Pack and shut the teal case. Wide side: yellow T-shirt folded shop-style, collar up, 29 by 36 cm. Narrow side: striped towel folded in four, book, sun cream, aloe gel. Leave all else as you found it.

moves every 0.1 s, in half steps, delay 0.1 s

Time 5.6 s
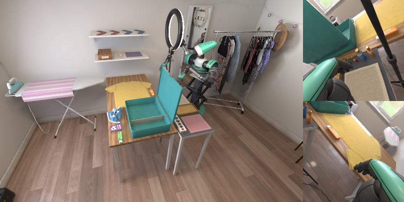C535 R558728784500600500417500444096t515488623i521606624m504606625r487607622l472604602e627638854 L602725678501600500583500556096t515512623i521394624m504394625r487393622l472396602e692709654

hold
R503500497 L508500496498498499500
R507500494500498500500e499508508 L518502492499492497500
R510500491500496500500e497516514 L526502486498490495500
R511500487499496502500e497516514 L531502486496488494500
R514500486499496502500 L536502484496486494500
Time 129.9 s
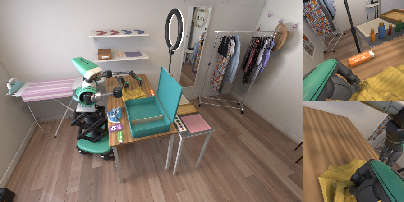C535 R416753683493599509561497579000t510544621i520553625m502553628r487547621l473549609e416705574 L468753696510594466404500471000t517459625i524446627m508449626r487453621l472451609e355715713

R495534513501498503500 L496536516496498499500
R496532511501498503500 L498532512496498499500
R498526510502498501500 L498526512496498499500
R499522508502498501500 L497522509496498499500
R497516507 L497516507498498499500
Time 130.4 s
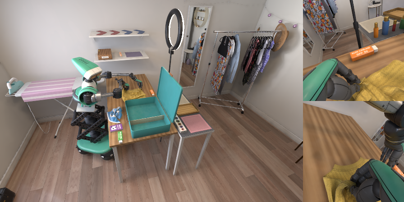C535 R414762687491599510559497581000t510544621i520553625m502553628r487547621l473549609e414709577 L467763700512592462405500470000t517459625i524446627m508449626r487453621l472451609e353719713

R497508503502500501500e497516501 L499510504
hold
R501500498
hold
hold
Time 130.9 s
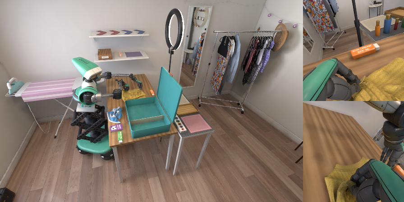C535 R414765688491599511558496581000t510544621i520553625m502553628r487547621l473549609e413712577 L467765701513591462405500469000t517459625i524446627m508449626r487453621l472451609e352720713

hold
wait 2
R499490497498502499500 L500490496502500501500
R498480493499504497500 L500482494504500501500
R498472489497506497500 L500474489506502502500
R499468485495508496500 L499468485507502503500
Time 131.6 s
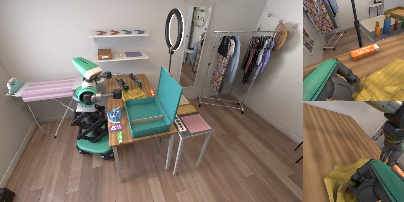C535 R414762687492599511560496580000t510544621i520553625m502553628r487547621l473549609e414711577 L467763701512592463405500469000t517459625i524446627m508449626r487453621l472451609e352719713

R497462484495510496500 L501460485511502504500e506472502
R498454482496512494500 L500456483513502505500e508472501
R498450478494512493500 L501450481514502503500
R498448476492514493500 L501448475514502503500
R499446474492514493500 L503446474514502503500
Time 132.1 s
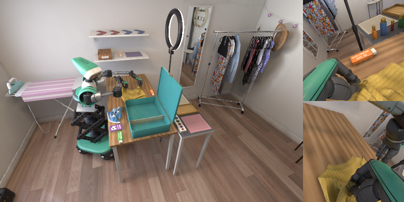C535 R414751682498600506568497573000t510544621i520553625m502553628r487547621l473549609e415704576 L467751696508596474404500471000t517459625i524446627m508449626r487453621l472451609e355714713

R498446471492514493500e500458496 L504448472513502505500
R497448469492514493500e499456497 L503450469513504505500
R497448469490514492500 L504450465514504503500
R497452467490514492500 L504452467512502502500
R498452465490514492500 L505452463510504502500
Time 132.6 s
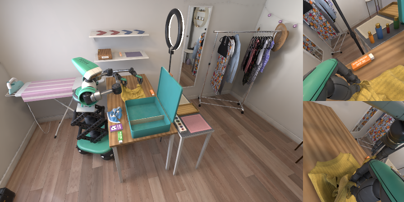C535 R414736674506600499577496563000t510544621i520553625m502553628r487547621l473549609e415694575 L468738688505599486404501473000t517459625i524446627m508449626r487453621l472451609e360708710

R497454463488514491500e491446497 L505456463511504500500
R499454463488514491500e486436497 L506456462511504500500
R499456461488514491500e490454492 L507458458510504502500
R499464457488514491500e491456490 L508464456510504502500
R502480454488514491500e487452489 L510478450508502501500
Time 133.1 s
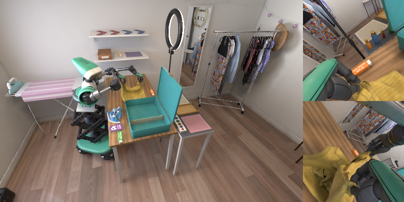C535 R414724663513598488585495553000t510544621i520553625m502553628r487547621l473549609e413682573 L470726678503600495403502477000t517459625i524446627m508449626r487453621l472451609e367702706

R504500450486514491500e493466485 L509496446508502501500
R505520453488512493500e501488485 L510514450
R507534458491510495500 L510530457502500501500
R508544462493508495500 L508540462501498503500
R506548466493506497500 L507544464
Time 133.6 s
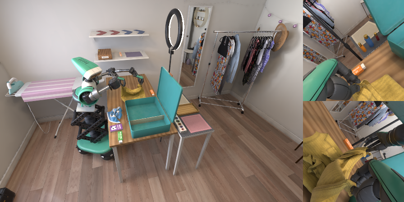C535 R416728650518596477590494543000t510544621i520553625m502553628r487547621l473549609e412675569 L472729666502600500402502478000t517459625i524446627m508449626r487453621l472451609e373700699

R506546468493506497500 L506544466499498502500
R506548466493506497500 L506546466
R508548467493504495500 L506544466e514512486
R509546465493504495500e508512490 L508544467500498500500e512510485
R510546463494504498500e506510489 L508544467
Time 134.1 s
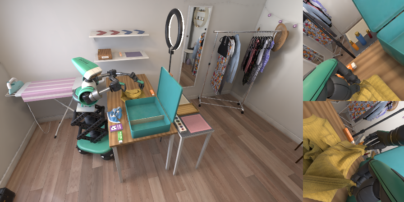C535 R418742640520593470592493540000t510544621i520553625m502553628r487547621l473549609e415680566 L474741656501600500403501477000t517459625i524446627m508449626r487453621l472451609e377704695

R511544464494504498500 L509542465499498502500
R511546464494504498500 L508542462499498502500
R514544463494504498500 L507544464500498500500
R516542463494502498500 L509542465500498500500
R515542465494502498500 L510540463500496500500
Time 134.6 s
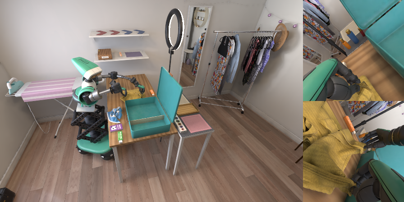C535 R421754630521591464593493537000t510544621i520553625m502553628r487547621l473549609e417684562 L476753647500600500403500475000t517459625i524446627m508449626r487453621l472451609e381709688

R517542470494502498500 L507536464
R524538477 L507534469
R526534488496500499500 L506534472498498499500
R527532495496500499500 L505532474
R526528499 L506528479
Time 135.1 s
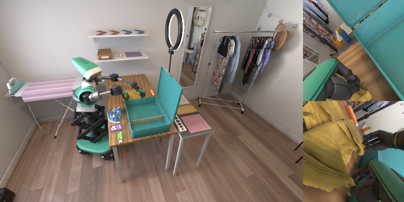C535 R427765624522589460593493536000t510544621i520553625m502553628r487547621l473549609e419688559 L479763638500600499404500472000t517459625i524446627m508449626r487453621l472451609e384713681

R523524500498500499500 L504526482498500499500
R521520501 L503524486496500499500
R516518502499500497500 L502522490
R515514501 L502518494498500499500
R513510500 L502512494
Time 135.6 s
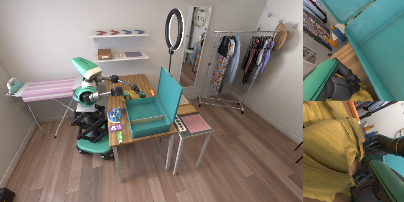C535 R433771624523588459593493536000t510544621i520553625m502553628r487547621l473549609e420692559 L480770634500600498404500473000t517459625i524446627m508449626r487453621l472451609e385717677

L501506496498500499500
hold
hold
hold
R500500500
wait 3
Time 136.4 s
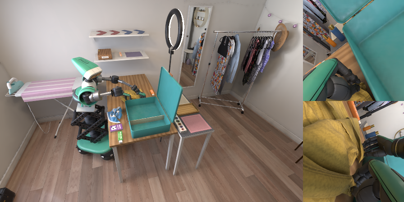C535 R435772624523588459593493536000t510544621i520553625m502553628r487547621l473549609e420693559 L480772633501600497404500472000t516459625i524446627m508449626r487453621l472451609e385718676

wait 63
R494496498 L499494497e504492501
R488490493 L500488496e504488501
R485486490 L501484496
R481482489 L502480494
R475478486 L503476493
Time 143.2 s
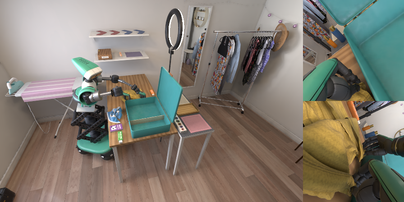C535 R432770622523588459593493536000t510544621i520553625m502553628r487547621l473549609e420692558 L480769633501600497404500472000t516459625i524446627m508449626r487453621l472451609e386716677

R471476485 L503472491
R470476484 L503468491
R468474484 L503468493
R468472484 L503470491
R468474482e498484493 L503474491
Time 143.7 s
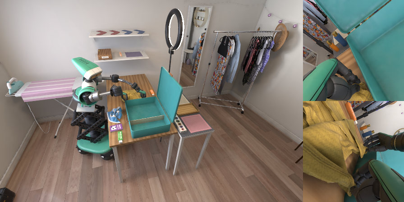C535 R424763618523588459593492536000t510544621i520553625m502553628r487547621l473549609e420689556 L481761630501600496404500472000t516459625i524446627m508449626r487453621l472451609e387713675

R466476481e498484495 L503494493
R468480484e496486499 L501518496
R473498486 L499528502
R476522491 L498530506
R484536498497500501500 L498530512
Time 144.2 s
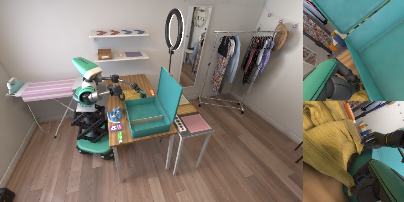C535 R416760614523588459593492536000t510544621i520553625m502553628r487547621l473549609e420686554 L482763629501600497404500473000t516459625i524446627m508449626r487453621l472451609e387713673

R492538505 L497528514
R493536512 L496524516
R494532517 L495522513
R496526516 L496518511
R495522513 L497516509
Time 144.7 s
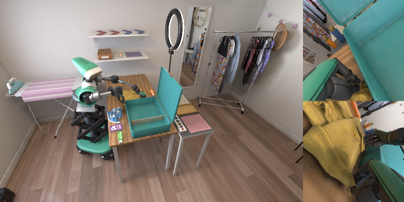C535 R413769617523588458593493536000t510544621i520553625m502553628r487547621l473549609e420692560 L481771633501600497404500472000t517459625i524446627m508449626r487453621l472451609e386717676

R496518511 L498512506
R497512507 L499508504
R499506504 L499504504
hold
hold
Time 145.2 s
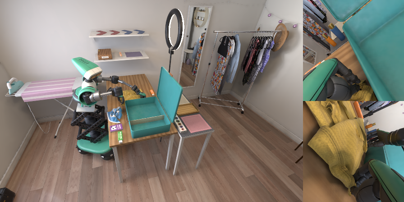C535 R413773619523588458593493536000t510544621i520553625m502553628r487547621l473549609e419695563 L481773634501600497404500473000t517459625i524446627m508449626r487453621l472451609e385719677

R500498500
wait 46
R502490501
R506480502
R514472503e499478491
R520468503e500476487
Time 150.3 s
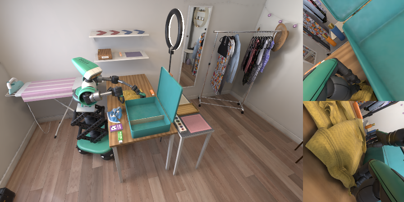C535 R413771619523588459593493536000t510544621i520553625m502553628r487547621l473549609e419694563 L481773634501600497404500472000t517459625i524446627m508449626r487453621l472451609e385719677

R528466506e501478485 Le501494503
R535470509499500502500e499480485
R541476511e501488485
R545486512499500502500e502496488
R547498511e501498492
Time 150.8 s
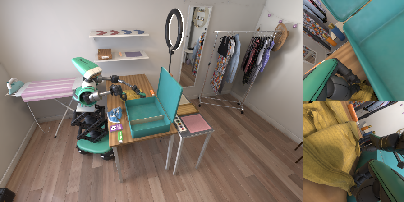C535 R422763621522588458593494536000t510544621i520553625m502553628r487547621l473549609e419688559 L481773634501600497404500473000t516459625i524446627m508449626r487453621l472451609e385717677

R547506511499500502500
R540520508 L498500499
R535530509
R529530509
R519528505502500501500
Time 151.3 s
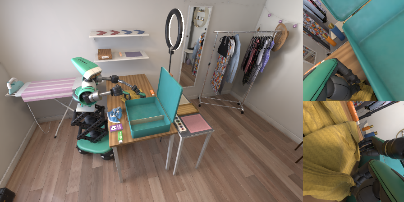C535 R433766624520588457593496536000t510544621i520553625m502553628r487547621l473549609e420691558 L480773634501600497404500473000t517459625i524446627m508449626r487453621l472451609e385717677

R512524502
R506518500500500500500
R502508501
hold
R500500500
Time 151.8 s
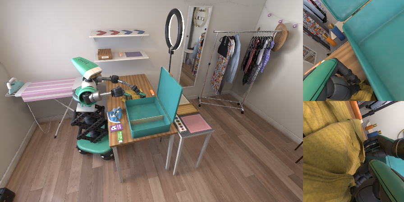C535 R437772624520588458593496536000t510544621i520553625m502553628r487547621l473549609e420694559 L480773634501600497404500472000t517459625i524446627m508449626r487453621l472451609e385717677

hold
Rt509529484i499480490m503483490
R500498500t508519491i500488494m503491493r500505501l499505501 Lt502472486i496517493m497507495r500494501l499495501
R502498501t505498500i500503499m501505497r500511501l498512501 L500498500t500496496i498498499m497495498r500489501l499485501
R502496501t504482503i499514500m500513497r499519501l499519501 Lt498515500i498490499m498486500r500480501l499483501
R502496501t504478504i499515500m500514497r501513500l501516499 L500496500t499518500i498484499m499487499l501484499
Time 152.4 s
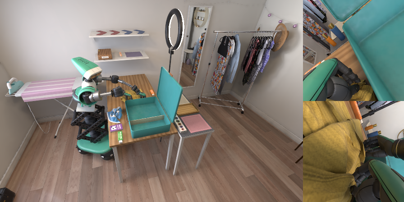C535 R437772625520588458593496536000t512544620i522557625m504557626r487555622l471557610e420694559 L480773634501600497404500472000t516458623i524444627m505445625r487445622l471441610e385717677

R502496501t502480503i499513500m500512499r501508499 Lt499519501i497485498m499485500r500489499l501492499
Rt500493501i500505500m500505500r501506499l501504499 L498496499t500507501i498493500m499493500l501495499
R502498501i500500501m500500501 L498496499i499499500m500498500
R502494501t500502500l500501500 L500494500t500499500i500502500m500501500
R500478500 L500480500t500499500
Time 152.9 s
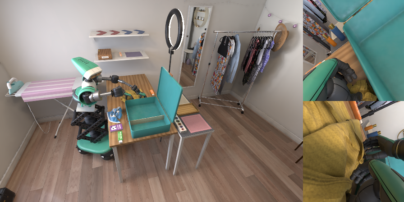C535 R438771625520588458593496536031t515523624i521570625m504569625r488569621l472571609e420694559 L480772634501600497404500473031t515476625i521430625m504430625r487431621l472428609e385717677

R498460499e498474493 L500464500
R494444498501494503500e498464482 L499446502500504500500
R490436498504488506500e499464468 L498438506500510500500
R484442498507480509500 L499440508503520499500
R478456496511472511500 L500454513503528499500
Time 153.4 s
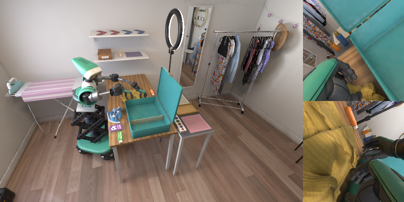C535 R436759625520590461591498542029t515525624i521569626m504569625r488570621l472571609e420687555 L480760635501600497403500478030t515476625i521431625m504431625r487430621l472428609e385713679

R477468493510468512500 L501464515502532501500
R477474493510468512500 L501472513500532500500
R476478495512468513500 L501476515500532500500
R474480495512468513500e494496436 L501478515503534499500
R474482495512468513500 L501480515503534499500
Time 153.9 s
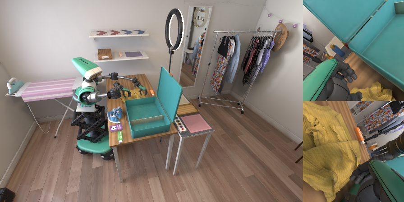C535 R430751624519595477574502567029t515525624i521569626m504569625r488570621l472571609e420684538 L481752639500600498400500508030t515476625i521431625m504431625r487430621l472428609e383710684

R477482493512468513500 L501480513500532500500
R479484494510468512500 L499484515500532500500
R479484494510470512500 L500484513503530499500
R482486496508474512500 L500486513502526501500
R484488496507478509500 L501486509500522500500
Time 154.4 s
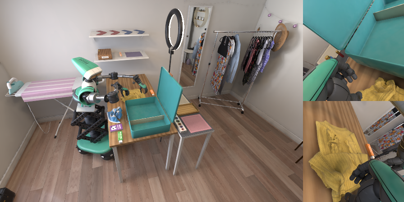C535 R423747623512599491551501586029t515525624i521569626m504569625r488570621l472571609e417686523 L481747643500600500407500537030t515476625i521431625m504431625r487430621l472428609e382709686

R488492498506484507500 L502490507500518500500
R492494499504488506500 L500494506502514501500
R496496500503494503500
R498498499
hold
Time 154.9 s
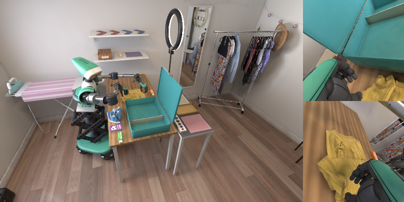C535 R421745623508600497541499591029t515525624i521569626m504569625r488570621l472571609e416688517 L481745644500600500412500548030t515476625i521431625m504431625r487430621l472428609e383709685

hold
R503508499499496502500t500502500i500498500m500498500r500498500l500498500 L499506497500506500500t500498500i500502500m500502500r500502500l500502500
R507516498499492502500t500505499i500496499 L498514493500512500500t500495499i500501500m500501500
R511524500499488504500t500502500i500498500 L498524489500516500500t501489497i500504499m500502499l500502500
R511530498499484504500e501510498 L499532487500522500500t500498499i501500500m499500500
R513536499500482504500 L497536486500526500500t500495499i500503500m500501500
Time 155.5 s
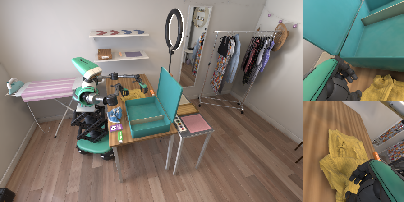C535 R422748623507600496535501593024t515528624i521566625m504567625r488568621l472569609e416690517 L481748643500600500416500555023t515470624i521433625m504432625r487432621l472430609e383711684

R514538497500482504500 L497538484500526500500t500492498i500505499m500503500
R514538497500482504500 L497538484500526500500t501490497
R516538497500480504500 L498538482500528500500t499508502i500497501m500500501
R516538497499480504500 L497538484500528500500
R514536497499482504500 L497538484498526499500
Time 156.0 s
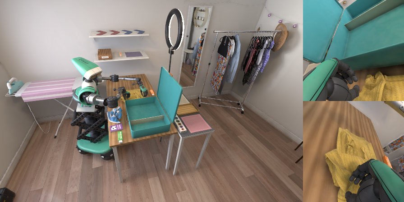C535 R426759622503600497518502598025t515527624i521567626m504567625r488568621l472569609e416695516 L480758639500600500433499574012t516463622i521437624m504435625r487432621l472430609e385715678

R513532499500484504500 L497534486500524500500m500499500
R511530500501486503500 L496530488500522500500
R509522499499488502500e504508508 L497522490501516498500
R507516498499492502500 L498516493501512498500
R502506501500496500500 L499508497500506500500
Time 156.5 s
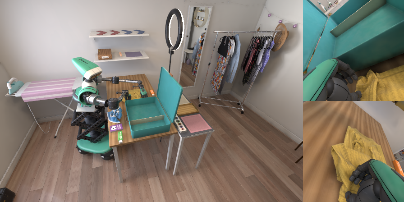C535 R429767622500600497503503600025t515527624i521567626m504567625r488568621l472569609e417700518 L479767635500600500450500587025t514473624i521433626m504433626r487432621l472430609e388717669

R500502500 L501500498
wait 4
L499500502
hold
hold
hold
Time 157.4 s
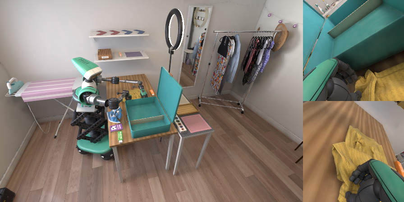C535 R430768622500600497502503600025t515527624i521567626m504567625r488568621l472569609e418701518 L479769635500600500453500588025t514473624i521433626m504433626r487432621l472430609e388717667

R498504499 L500502500
R498508499 L500506500
R500510500497500501500 L501512498
R500512500 L501514498
R498516499498500499500 L501514498
R498516499498500499500 L501514498
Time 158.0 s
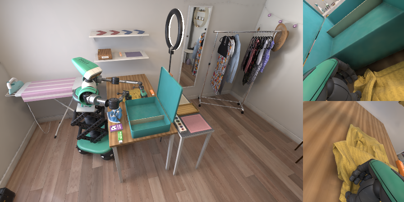C535 R430771622500600496502504600025t515527624i521567626m504567625r488568621l472569609e418701519 L480771635500600500452500588025t514473624i521433626m504433626r487432621l472430609e389717666

R498516499 L501514498
R501516498497500501500 L501514498
R501514498496500500500 L501514498t501500500
R500512500 L501514498
R501514498i500500499 L501514498
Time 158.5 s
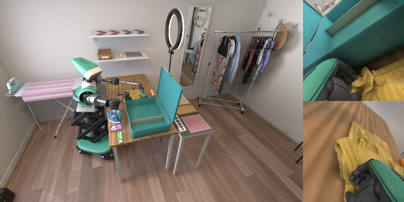C535 R429775621500600493501507600025t515527624i521567626m504566625r488568621l472569609e418703520 L480775634500600500453500588025t515473624i521433626m504433625r487432621l472430609e389718663

R501514498m500501500 L501512498
hold
R501512496i500502501m500502501 L502512501
Lt502499500
Rm500503501 Lt502498500
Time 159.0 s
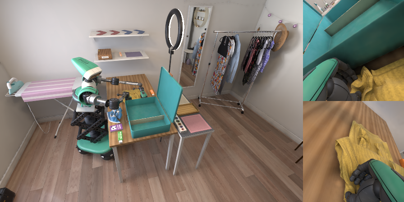C535 R429775622500600494501506600024t515527624i521566624m504565624r488568621l472569609e418703520 L480775634500600500453500588026t514474624i521434625m504433625r487432621l472430609e389718662

Ri500502501m500503501
Rt500503500i500500501m500500501r500498500l500497500 Lt501497500i500502500m500503500r500502500l500503500
Rt500505500i500497501m500497501r500496500l500495500 Lt501495500i500505500m500505500r500504500l500505500
Ri500496500m500497501r500496500l500495500 Lm500505500r500504500l500505500
R501512496496500500500t500504500i500495500m500496501r500496500l500495500 Lt501495500i500506500m500506500r500504500l500505500
Rt500504500i500495500m500496500r500496500l500495500 Lt501500500i500506500m500506500r500504500l500506500
